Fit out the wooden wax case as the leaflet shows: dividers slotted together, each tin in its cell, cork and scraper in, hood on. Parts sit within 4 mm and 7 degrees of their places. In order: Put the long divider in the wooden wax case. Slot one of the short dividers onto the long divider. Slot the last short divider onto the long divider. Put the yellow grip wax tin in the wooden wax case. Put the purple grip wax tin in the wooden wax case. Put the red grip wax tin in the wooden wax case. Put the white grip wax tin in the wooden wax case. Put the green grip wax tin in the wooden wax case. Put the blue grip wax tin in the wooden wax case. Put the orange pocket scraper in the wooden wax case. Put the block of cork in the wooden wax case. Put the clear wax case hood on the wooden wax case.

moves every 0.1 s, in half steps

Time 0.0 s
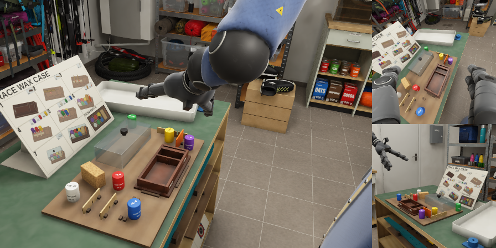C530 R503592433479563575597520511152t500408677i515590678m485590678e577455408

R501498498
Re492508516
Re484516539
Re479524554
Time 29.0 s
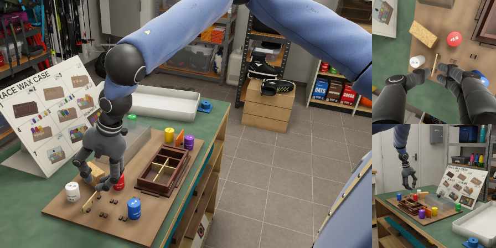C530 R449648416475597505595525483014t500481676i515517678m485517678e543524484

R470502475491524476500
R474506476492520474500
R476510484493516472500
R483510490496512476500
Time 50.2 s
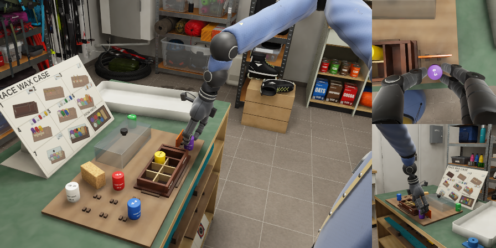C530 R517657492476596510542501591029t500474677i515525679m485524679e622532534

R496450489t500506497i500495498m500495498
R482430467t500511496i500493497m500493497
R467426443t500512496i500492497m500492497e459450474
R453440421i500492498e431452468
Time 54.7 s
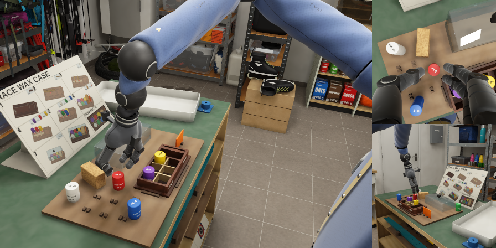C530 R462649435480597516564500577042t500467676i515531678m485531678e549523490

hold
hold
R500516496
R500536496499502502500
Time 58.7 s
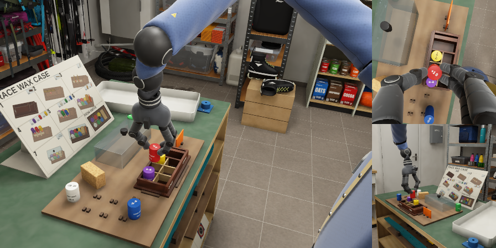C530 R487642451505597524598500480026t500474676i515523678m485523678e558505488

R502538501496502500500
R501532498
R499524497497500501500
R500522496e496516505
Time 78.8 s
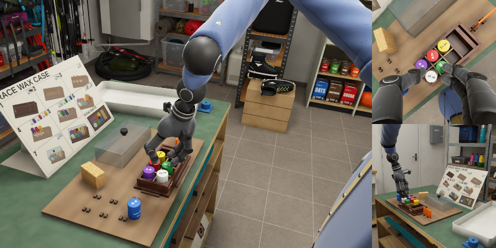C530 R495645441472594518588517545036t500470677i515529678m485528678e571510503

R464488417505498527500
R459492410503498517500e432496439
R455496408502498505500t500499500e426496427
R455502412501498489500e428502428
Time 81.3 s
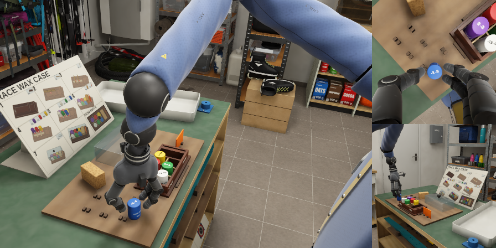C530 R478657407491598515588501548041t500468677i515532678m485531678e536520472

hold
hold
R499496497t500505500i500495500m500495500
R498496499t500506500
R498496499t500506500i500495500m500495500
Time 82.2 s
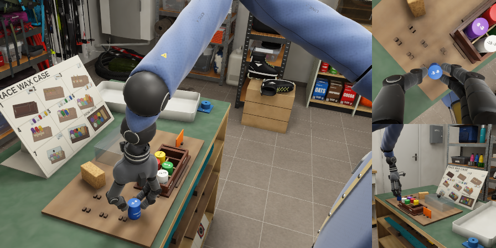C530 R477657407491598515588501548028t500474678i515526679m485525679e536519472

R503456504t500508497i500494498m500495498
R515442525t500513495i500491497m500492497
R525438550t500513496i500490497m500491497e554458541
R534444569500502500500e567460556
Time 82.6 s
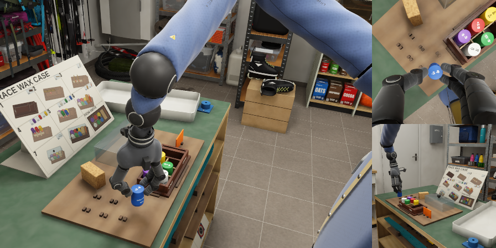C530 R480646412491598515588501548026t500476676i515525678m485524678e544512477

R539454581t500512496m500491497e570472562
R541466586499502497500e571482565
R542474589
R542480589501504498500
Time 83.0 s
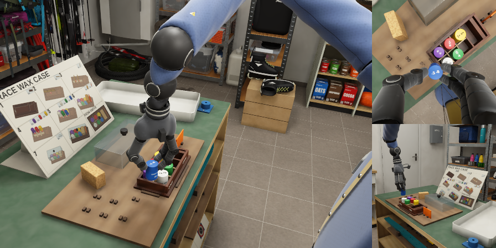C530 R488639430491599515588501547026t500476676i515525678m485524678e560507491

R543484587
R543488587501502498500
R543494587501502498500e572502554
R537506577501502498500e560506546
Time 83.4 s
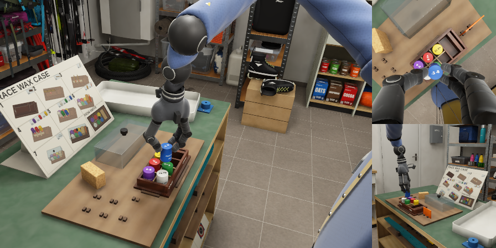C530 R498637449492599515589501545026t500476676i515525678m485524678e576506503

R528514558
R515512529
R506502507
hold
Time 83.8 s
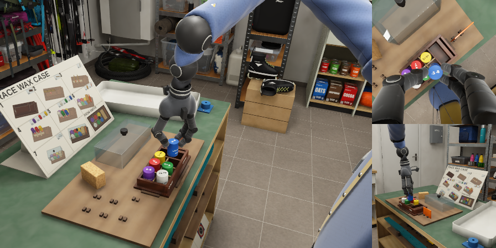C530 R501639458492599515589500545026t500476676i515525678m485524678e581508508

hold
hold
hold
R499516497501502498500
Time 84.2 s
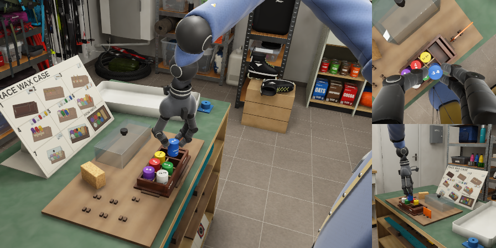C530 R502639458493599515590500544026t500476676i515525678m485524678e581508508

R497532496
R497538496501500498500
R499532497501500498500
R501526498
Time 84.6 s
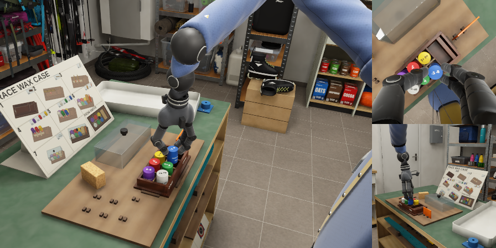C530 R501647458495599516590498544026t500476676i515525678m485524678e577513508

R502522496
R502524496
R499528497e490518502
R498526499
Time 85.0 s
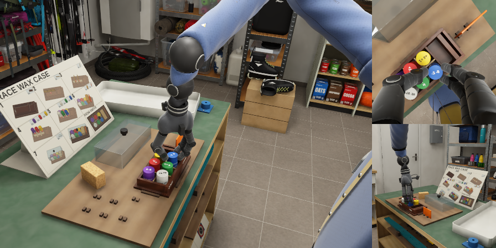C530 R501653458494599515590498544026t500476676i515525678m485524678e575516509

R501516498
R502506496
hold
hold
hold
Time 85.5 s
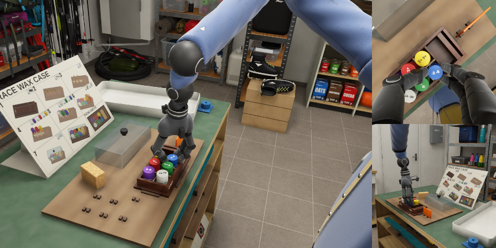C530 R501655458494599516590498544026t500476676i515525678m485524678e574518509

R499496497t500506498i500495498m500495498
Rt500499500i500499500m500499500
Rt500498500i500502500m500502500
R501496498t500498500i500503500m500503500
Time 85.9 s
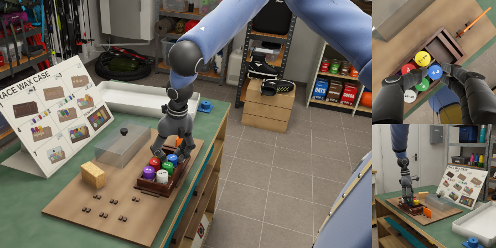C530 R501655458494599516590498544029t500474677i515526678m485525678e574517509

Rt500497500i500504500m500504500
R501494498
R502484496
R500474496t500498500
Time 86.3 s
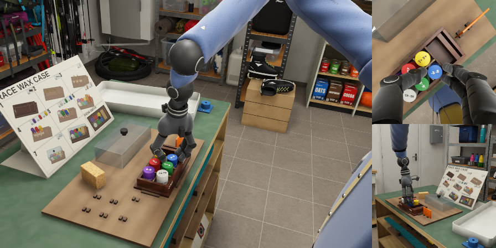C530 R501654458494599516590498544035t500471677i515529678m485528678e575517509

R499468497
R501468498
R501480498i500499500
hold
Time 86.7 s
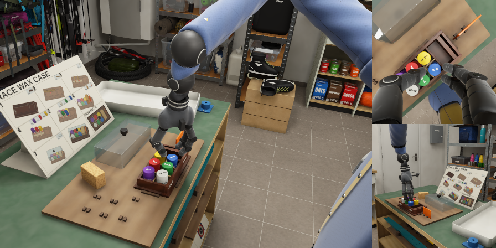C530 R501648458494599516590498544037t500470677i515529678m485529678e577514509

hold
hold
hold
hold
R502496496
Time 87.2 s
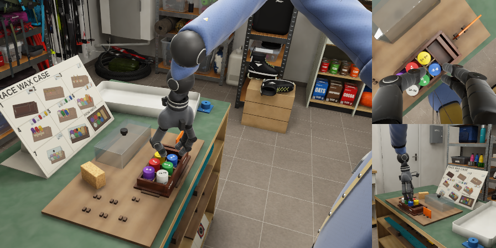C530 R501648458494599516590498544036t500470677i515529678m485529678e576514508

R502494496
hold
hold
hold
R502488501505504509500t500505500i500494500m500495500
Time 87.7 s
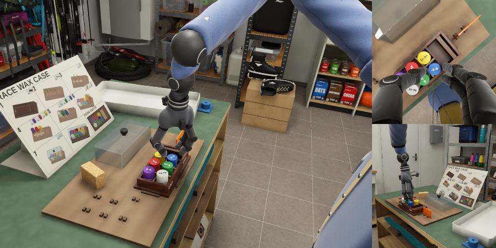C530 R501648458494599516590498544036t500470677i515529678m485529678e577513508

R503478508510508516500
R508478517512512521500t500505500i500494500m500495500
R509484524513516524500t500505500i500494500m500495500e524488509
R509488533512522526500t500505500m500495500e523492508
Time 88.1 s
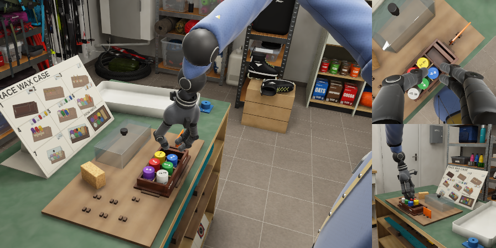C530 R502645461484596523592506538026t500475677i515523678m485524678e581510509

R507490537511524523500t500502499i500498499m500498499
R510496540510526520500t500507498i500494498m500495498
R508496544507530519500t500503499i500497499m500498499
R508498548505532513500t500507498i500494499m500495499
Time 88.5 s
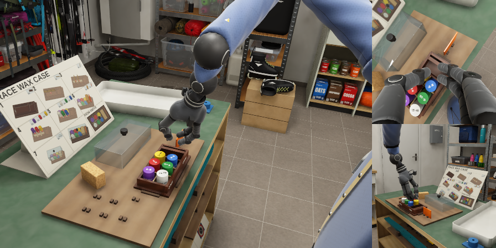C530 R504643471474590534596521519013t500482675i515517677m485518677e585510511

R509500551502532510500t500509497i500493498m500493498
R508502553500534504500t500498501i500503501m500501501e509506509
R507502554498534499500
R505502551497534492500t500493503
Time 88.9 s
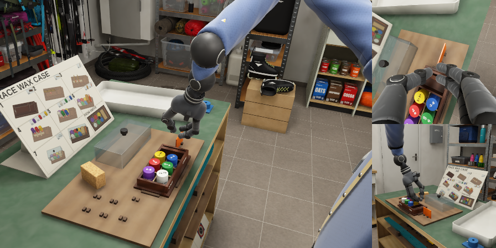C530 R505644483479589540597525495011t500483675i515516677m485517677e587511513

R506506547495532487500m500502501
R504508544493528481500e482496487
R502510538491524478500e473482474
R501508527491518478500e467490476
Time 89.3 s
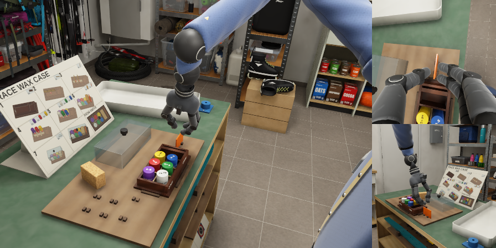C530 R507647493499593537596512474016t500480677i515519678m485519678e584510511

R500508518492512479500
R500506509495506487500
hold
hold
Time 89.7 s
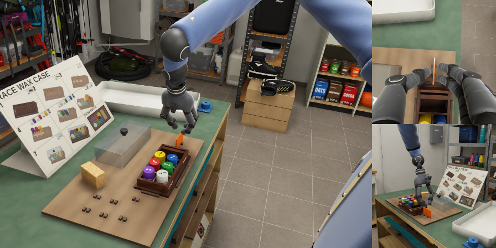C530 R507648495510594533595501468016t500480677i515519678m485519678e580510509

hold
R501518498
R500540500
R499546497
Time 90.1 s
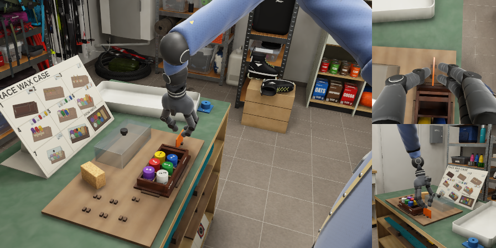C530 R507653496510594533595501468016t500480677i515519678m485519678e578513510

R496532494
R499516493502500501500
hold
hold
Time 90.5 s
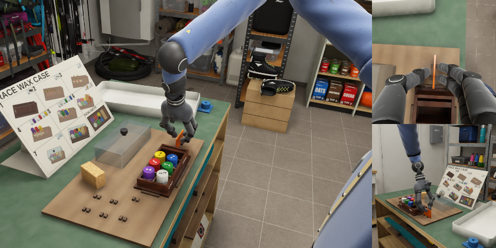C530 R507658495510594534595501468016t500480677i515519678m485519678e576516510

hold
R500498500t500504500i500496500m500496500
Rt500505500i500495500m500495500
Rt500505500i500495500m500495500
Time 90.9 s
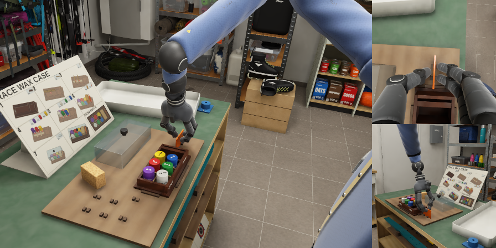C530 R507658495510594533595501468011t500483677i515516678m485516678e576516510

R501496498500498500500t500505500i500495500m500495500
Rt500505500i500495500m500495500
R501496498500500500500t500505500i500495500m500495500
Rt500501500i500498500m500498500
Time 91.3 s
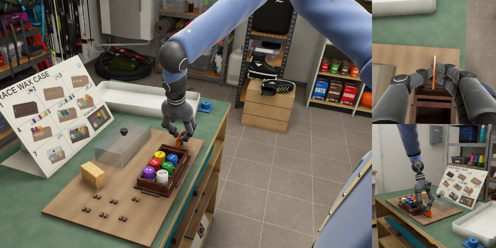C530 R507657496510594533595501469001t500488677i515512679m485512679e577516510

R501494498t500505497i500496498m500496498
R502476496500498500500t500511494i500492496m500492496
R501458494500494500500t500515493i500489495m500489495e514474493
R498452490500484500500
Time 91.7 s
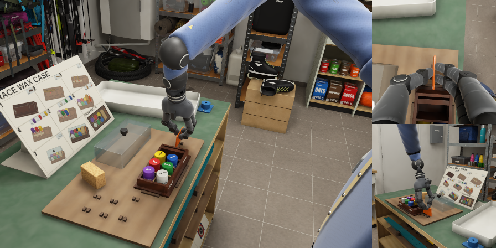C530 R507653495509594533596501470000t500489676i515510678m485510678e578513509

R500460487501472498500
R499470484501466498500
R499480484499464497500
R499484484499464497500
